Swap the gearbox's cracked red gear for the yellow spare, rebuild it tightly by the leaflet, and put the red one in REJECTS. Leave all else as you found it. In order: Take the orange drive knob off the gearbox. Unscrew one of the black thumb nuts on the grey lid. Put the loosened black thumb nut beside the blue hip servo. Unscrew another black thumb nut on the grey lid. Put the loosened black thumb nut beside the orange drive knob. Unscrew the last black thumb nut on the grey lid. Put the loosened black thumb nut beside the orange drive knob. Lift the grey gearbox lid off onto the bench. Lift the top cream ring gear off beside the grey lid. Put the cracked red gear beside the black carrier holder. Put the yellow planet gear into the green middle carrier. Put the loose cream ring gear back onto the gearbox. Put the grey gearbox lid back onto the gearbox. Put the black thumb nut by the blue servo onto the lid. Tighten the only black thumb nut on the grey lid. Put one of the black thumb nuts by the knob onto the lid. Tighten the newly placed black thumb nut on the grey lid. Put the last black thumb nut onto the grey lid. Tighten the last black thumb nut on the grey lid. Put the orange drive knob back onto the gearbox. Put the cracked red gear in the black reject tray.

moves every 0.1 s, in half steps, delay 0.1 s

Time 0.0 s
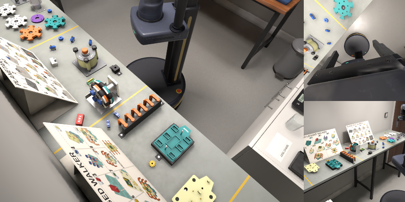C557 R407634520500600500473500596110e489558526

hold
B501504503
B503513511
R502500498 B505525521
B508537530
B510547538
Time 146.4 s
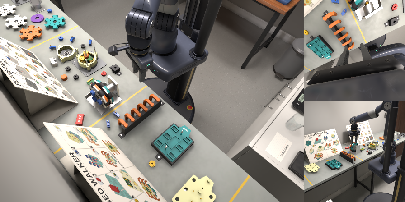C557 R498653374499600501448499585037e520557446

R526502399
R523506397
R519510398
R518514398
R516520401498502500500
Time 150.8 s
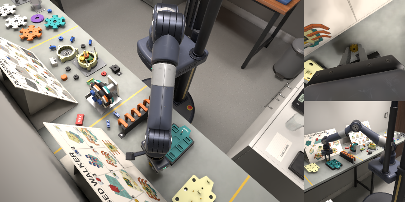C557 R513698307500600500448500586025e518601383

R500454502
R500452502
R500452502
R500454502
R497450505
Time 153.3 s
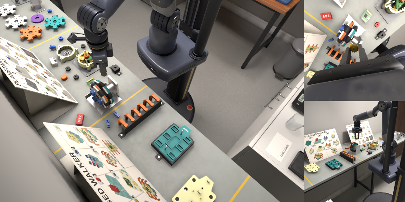C557 R461655386500600500483500599025e509559444

R438502593502514502500
R440504592502512502500
R438506593500512500500
R438510593500512500500
R439516590502510502500
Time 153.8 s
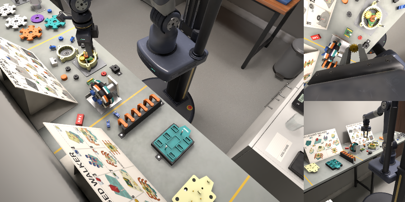C557 R445656411501600499496501600025e507558451

R445522581502506502500
R455530569
R467532550
R481532526
R492526510
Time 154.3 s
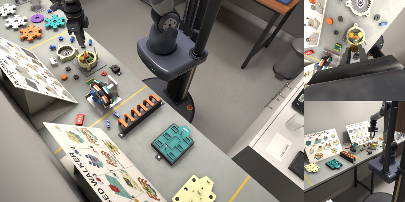C557 R431663431500600500501500600025e499560454

R498516502
R500506500500502500500
hold
hold
hold
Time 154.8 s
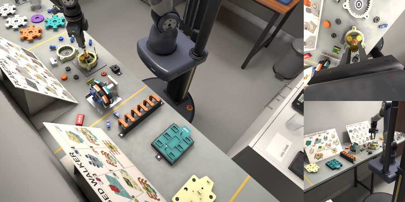C557 R430667432500600500502500600025e496561453

hold
hold
hold
R502500500
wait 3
R506504499
R514512497
R528520496
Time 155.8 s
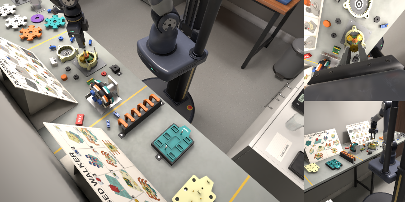C557 R431667432500600500502500600025e496561453

R540526494500498500500
R531538493
R516548497
R504550501
R500542502
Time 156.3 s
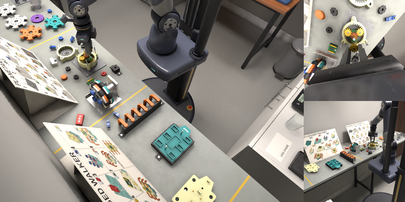C557 R438675430500600500501500600025e496561451

R500530502
R500518502
R500510500
R500506500
hold
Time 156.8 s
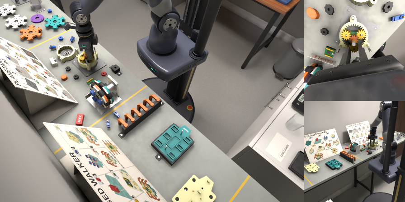C557 R438685430500600500501500600025e490563450

hold
hold
R500504502500502500500
R500508500
R500508500500502500500
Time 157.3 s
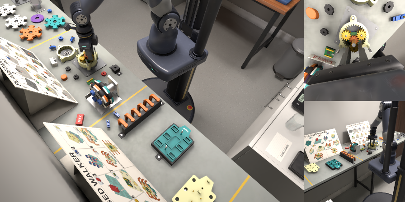C557 R438685430500600500501500600025e490563449

R500506500500504500500
R500504500
R500502500
hold
R500500502
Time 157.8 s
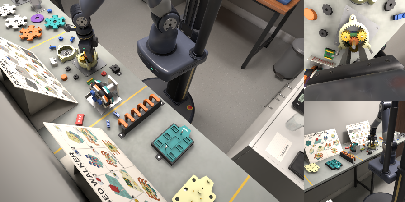C557 R438687430500600500503500600025e488564449

hold
hold
hold
R502498500500500500512
hold
